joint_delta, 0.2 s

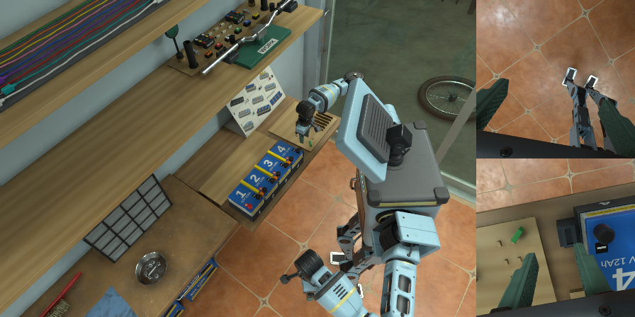R joints 70 84 -62 129 89 -92 76, 303 -385 152, 0 1 -100, 52 85 1, 42. L joints 115 81 -94 126 100 -99 -126, 312 380 230, 0 0 -100, 15 -99 0, 104. Torso joints 519. Base. Camera 357 728 1474, 17 -59 -79, -98 -10 -14

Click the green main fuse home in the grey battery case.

R455574478502486573233500 L500499500500500500500500 B500500500
